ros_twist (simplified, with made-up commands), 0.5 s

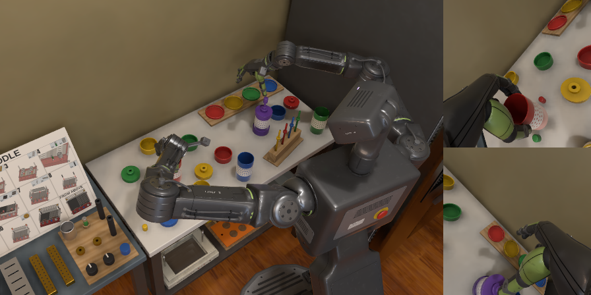R 604 -21 1075, 0 0 -100, 91 42 0, 96, tips 15 -12 123, 24 105 124, 6 106 125, -10 40 66, -21 39 59. L 466 351 971, 0 0 -100, -99 13 -1, 53, tips 15 -10 124, 23 -78 125, 6 -78 125, -10 -40 59, -21 -40 53. Base. Camera -442 676 2148, 57 -32 -75, -44 -90 5

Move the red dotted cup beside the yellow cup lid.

right_twist: {linear: {x: 0.001, y: 0.000, z: -0.001}, angular: {x: 0.00, y: 0.00, z: 0.00}}
right_gripper: {position: 0.096}
right_thumb: {thumb_x: 0.000, thumb_y: 0.000, thumb_z: 0.000}
right_index: {index_x: 0.000, index_y: 0.000, index_z: 0.000}
right_middle: {middle_x: 0.000, middle_y: 0.000, middle_z: 0.000}
right_ring: {ring_x: 0.000, ring_y: 0.000, ring_z: 0.000}
right_little: {little_x: 0.000, little_y: 0.000, little_z: 0.000}
left_twist: {linear: {x: -0.047, y: -0.059, z: -0.042}, angular: {x: 0.01, y: 0.00, z: -0.11}}
left_gripper: {position: 0.038}
left_thumb: {thumb_x: 0.000, thumb_y: 0.000, thumb_z: 0.000}
left_index: {index_x: 0.000, index_y: 0.000, index_z: 0.000}
left_middle: {middle_x: 0.000, middle_y: 0.000, middle_z: 0.000}
left_ring: {ring_x: 0.000, ring_y: -0.003, ring_z: -0.004}
left_little: {little_x: -0.001, little_y: -0.002, little_z: -0.002}
cmd_vel: {linear: {x: 0.000, y: 0.000}, angular: {z: 0.000}}
